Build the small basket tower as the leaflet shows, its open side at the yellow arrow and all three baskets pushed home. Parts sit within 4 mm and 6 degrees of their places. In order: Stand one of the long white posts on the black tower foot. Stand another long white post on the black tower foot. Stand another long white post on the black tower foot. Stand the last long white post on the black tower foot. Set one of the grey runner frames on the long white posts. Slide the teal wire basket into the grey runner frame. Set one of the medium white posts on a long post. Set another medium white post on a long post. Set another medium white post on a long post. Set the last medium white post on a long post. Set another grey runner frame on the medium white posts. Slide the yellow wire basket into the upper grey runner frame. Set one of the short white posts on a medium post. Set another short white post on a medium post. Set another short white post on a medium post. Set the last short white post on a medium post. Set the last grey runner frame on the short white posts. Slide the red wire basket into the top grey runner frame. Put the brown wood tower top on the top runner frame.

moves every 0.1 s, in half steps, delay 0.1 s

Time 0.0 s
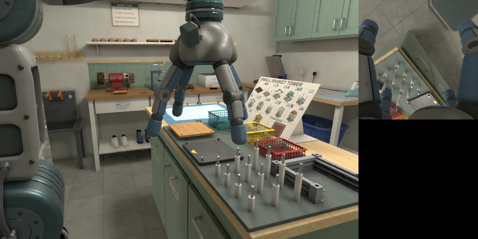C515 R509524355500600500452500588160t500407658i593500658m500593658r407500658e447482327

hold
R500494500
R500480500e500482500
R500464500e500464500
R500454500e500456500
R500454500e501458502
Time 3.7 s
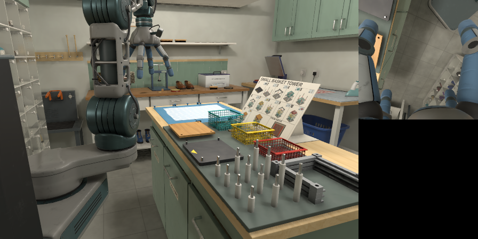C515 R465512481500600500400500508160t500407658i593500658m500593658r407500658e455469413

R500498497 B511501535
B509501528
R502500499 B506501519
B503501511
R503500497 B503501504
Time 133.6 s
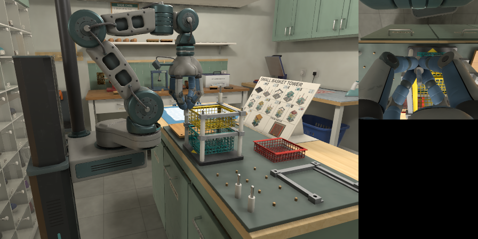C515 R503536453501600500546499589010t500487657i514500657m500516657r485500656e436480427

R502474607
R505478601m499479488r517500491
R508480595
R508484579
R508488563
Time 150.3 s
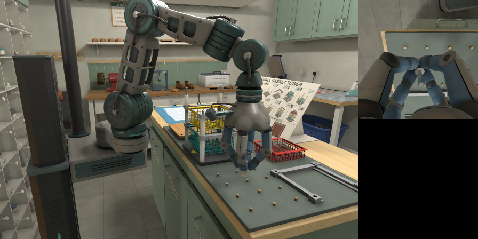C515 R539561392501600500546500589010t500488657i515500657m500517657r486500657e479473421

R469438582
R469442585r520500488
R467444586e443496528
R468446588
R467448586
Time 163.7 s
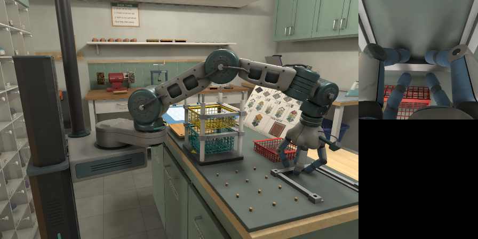C515 R596586433497598518410489542048t500466657i531500656m500533657r467500657e531505430

Rm500499500r501500500
Rt500502499i499500500m500496499r504500499
Rt500505498i494500498m500491497r509500497
R501502502494500499500t500500501i502500501m500499500r501500500
R501502504487500497500t500499501r498500501
R501500507482500497500i505500502
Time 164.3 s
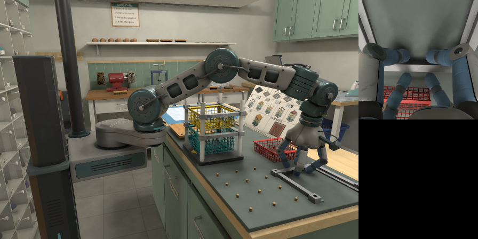C515 R596587433497599515410491543045t500467657i531500656m500531656r469500656e530504431

R501502507482500497500i504500502
R502502506482500497500
R501502504485502497500
R500504503m500501500e499500511
R501508502496500501500i500500499e500508503
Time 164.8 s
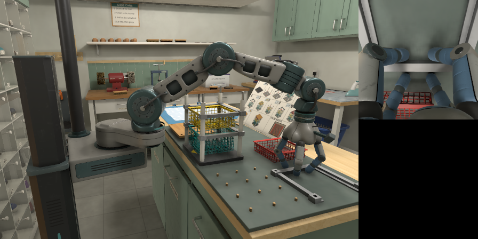C515 R597587434500600501410499544049t500466657i536500658m500534657r466500658e528500438

R500508500
R501508502500500500500
Rr499500500
Rt500499500i499500500
Rt500504500i496500500m500496500r504500500
hold
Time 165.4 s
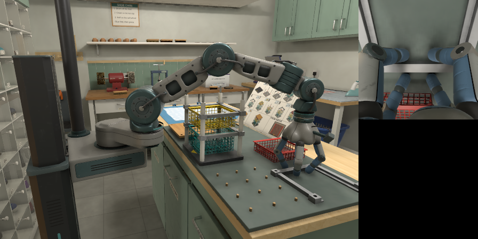C515 R597587434500600500410500544049t500466657i535500657m500534657r466500657e528500438

Ri496500500
Rt500505500i496500500m500495500r504500500
Rt500505500i496500500r504500500
Rt500506500i496500501m500494500r504500501
Rt500506499i496500500m500499499r504500500
Rt500506499i496500500r505500500
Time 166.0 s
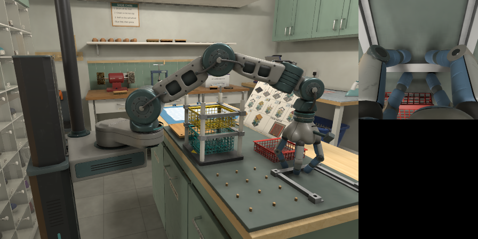C515 R597587434500600500410500544044t500471658i528500657m500534658r473500657e528501438

Rt500506500i495500500r506500500
Ri495500500
Rt500501500i499500500r501500500
Rt500509495i487500493m500486495r515500492
Rt500519489i473500484m500472487r528500483
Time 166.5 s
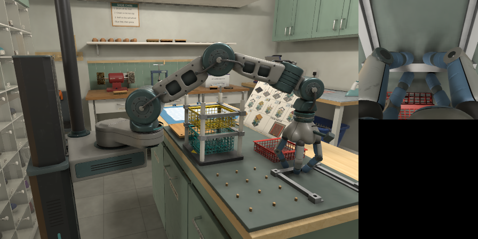C515 R597587434500600500410500544038t500476658i524500658m500533657r476500658e528500438

Rt500525485i465500477m500464480r538500475
Rt500522487i469500480m500471483
Ri470500481m500472484r535500477
Rt500521488i471500481
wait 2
R497496497
R497488497
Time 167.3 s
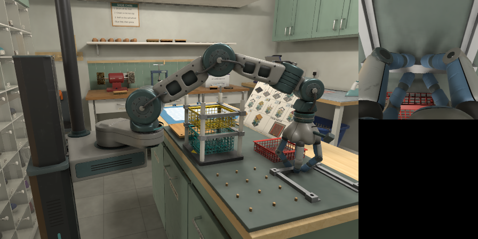C515 R597588434500600501410500544026t500479655i519500655m500524654r478500656e528501438

R499474498
R500466500m499472484r535499477
R500466500m499472484r535499477
R500472500i471499482m498472484r535499477
R501482502i471499482m498472484r535499477
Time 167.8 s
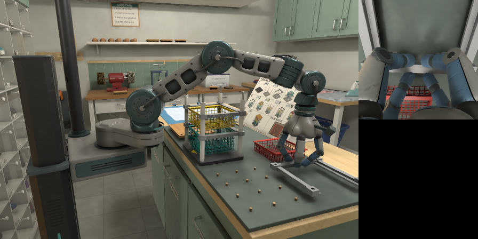C515 R597582434500600500410500544026t500479655i519500655m500524654r478500656e527498438

Ri471499482m498472484r535499477
R500500500i471499482m498472484r535499477
Ri471499482m498472484r535499477
R499498498i471499482m498472484r535499477
R500486500i471499482m498472484r535499477
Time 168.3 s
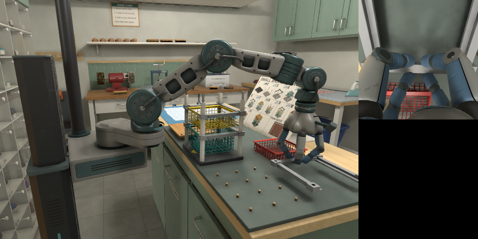C515 R597579434500600500410500544026t500479655i519500655m500524654r478500656e527498439

R500472500i471499482m497472484r535499477
R498458501i471498482m497472484r535499477
R496448501500502500500i471498482m497472484r535498477
R488430502500506500500i471498482m497472484r535498477
R478416502500512500500t499521488i472498482m497472483r535498476
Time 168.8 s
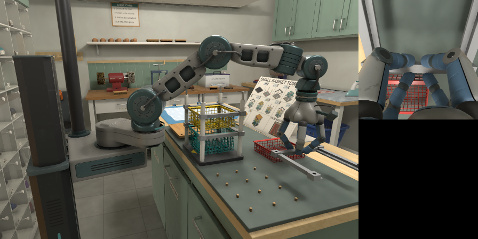C515 R596569434500600500411500545026t500479655i519500655m500524654r478500656e525495439

R465406505498518501500t499521488i472498482m497472483r535498476
R455406508498524501500t499521488i472498482m497472483r535498476
R445410511500530500500t499521489i472498483m497472484r535498477
R439414511500536500500t499521489i472498483m497472484r535498477
R438422512498538501500t499521489i472498483m497472484r535498477
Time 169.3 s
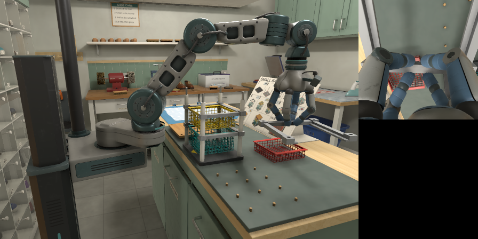C515 R585545436501600500423500563026t500479656i519500655m500524654r478500656e514484440

R439432517500538503500t499521488i472498483m497472484r535498477e444472501
R441442522500536503500t499521488i472498483m496473484r535498477e448478493
R443446518501538502500t499521488i472498483m496473484r535498477e449478498
R448450525498538501500t499521488i472498483m496473484r535498477
R451454532498538501500t499521488i472498483m496473484r536498477
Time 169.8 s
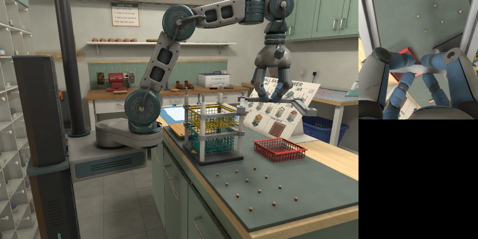C515 R569528440501600500449500586026t500479656i519500655m500524654r478500656e499475441

R454458532500536503500t499521488i472498483m496473484r536498477
R458462534501536502500t499521488i473498483m496473483r536498476
R462466542501538502500t499521488i473498483m496473483r536498476
R465468546498538501500t499521488i473497483m496473483r536498476
R470472548498536501500t499521488i473497483m496473484r536498476
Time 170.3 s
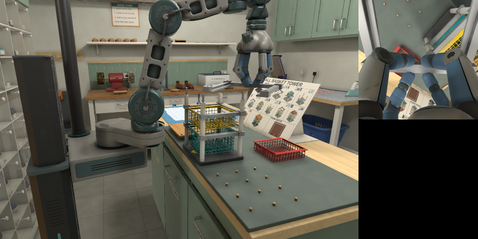C515 R558518450500600500482500598025t500479656i519500655m500524654r478500656e489471444

R473474553500536503500t499521488i473497483m496473484r536498476
R476478556501536502500t499521488i473497483m496473484r536497476
R480482558500536500500t499521488i473497484m496473484r536497476
R481486559500536500500t499521488i473497484m496473484r536497476
R482492561501536502500t499521488i473497484m496473484r536497476
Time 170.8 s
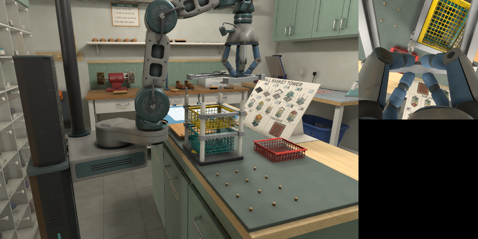C515 R551512465500600500515500599025t500479656i520500655m500524654r478500656e484469450

R484502557501534502500t499521488i473497484m496473484r536497476
R488512551498530501500t499521488i473497484m495473484r536497476
R492524538500522500500t499521488i474497484m495474484r536497476
R495534525501514502500t499521488i474497484m495474484r536497476
R497534513501508502500t499521488i474497484m495474484r536497476
